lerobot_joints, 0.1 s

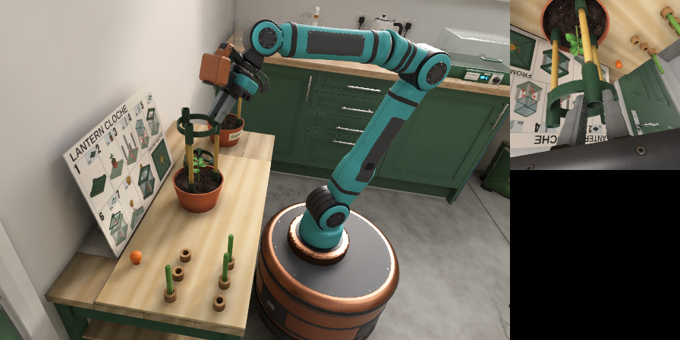R joints -26 -24 111 17 60 -28, 460 256 295, 38 46 -80, -77 64 0, 20. Camera 282 994 675, 7 -81 -58, -98 -15 10
{"j1.pos": -26.0, "j2.pos": -23.7, "j3.pos": 110.9, "j4.pos": 16.7, "j5.pos": 59.6, "j6.pos": -28.5, "grip.pos": 18}

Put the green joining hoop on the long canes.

{"j1.pos": -26.0, "j2.pos": -23.8, "j3.pos": 111.1, "j4.pos": 16.8, "j5.pos": 59.4, "j6.pos": -28.8, "grip.pos": 0}
